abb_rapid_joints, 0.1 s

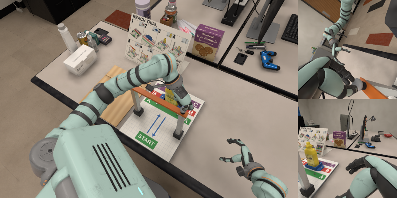R joints -2 62 12 133 90 -64 72, 406 -260 233, 7 69 -72, 99 -10 0, 68, tips 13 -1 104, 18 79 105, 4 80 106. L joints 79 23 -33 90 124 -111 -3, 457 -49 331, 16 -6 -99, 36 93 0, 9, tips 13 -26 105, 18 -46 106, 3 -49 106. Torso joints 244. Base. Camera 97 -126 975, 44 28 -85, 46 -89 -6
T_ROB_R: MoveAbsJ [-1.8,62.1,11.7,133.0,90.3,-63.6,71.8], vmax, fine, tool0;
T_ROB_R: g_MoveTo 68.4;
T_ROB_R: Set_thumb [12.7,-1.4,104.2];
T_ROB_R: Set_index [18.0,79.4,105.4];
T_ROB_R: Set_middle [3.6,79.8,105.7];
T_ROB_L: MoveAbsJ [78.6,23.2,-33.0,90.3,124.1,-111.3,-3.4], vmax, fine, tool0;
T_ROB_L: g_MoveTo 8.5;
T_ROB_L: Set_thumb [13.0,-26.5,104.7];
T_ROB_L: Set_index [18.0,-46.4,105.9];
T_ROB_L: Set_middle [3.3,-48.7,105.8];
Set_torso [244.1];
Set_base [0.0,0.0,0.0];

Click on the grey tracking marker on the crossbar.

T_ROB_R: g_MoveTo 68.7;
T_ROB_R: Set_thumb [12.8,-2.2,104.1];
T_ROB_R: Set_middle [3.7,79.9,105.7];
T_ROB_L: MoveAbsJ [78.2,23.0,-33.1,90.4,123.6,-111.1,-3.7], vmax, fine, tool0;
T_ROB_L: g_MoveTo 0.0;
T_ROB_L: Set_thumb [13.0,-31.5,104.7];
T_ROB_L: Set_index [17.9,-41.6,105.9];
T_ROB_L: Set_middle [3.3,-42.7,105.8];
Set_base [0.0,-0.1,0.0];
